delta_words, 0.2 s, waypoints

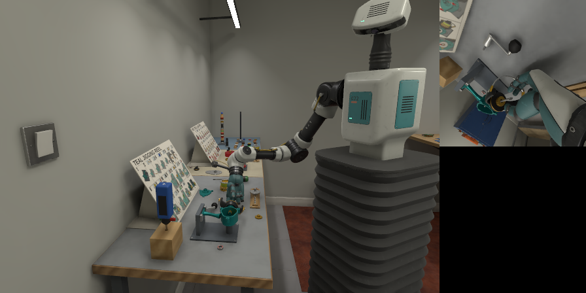R 41 429 951, -1 7 -100, -13 99 7, 27, tips 15 26 124, 24 68 125, 6 68 125, -10 40 66, -22 39 60. Base. Camera 1300, 0 21 98, 100 2 0

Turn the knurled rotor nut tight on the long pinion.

R left 3 up 1 near 22 tipaway 1 cw 1 tipleft 7 open 1t500500500i500500500m500500500r500500500l500500500 B500500500
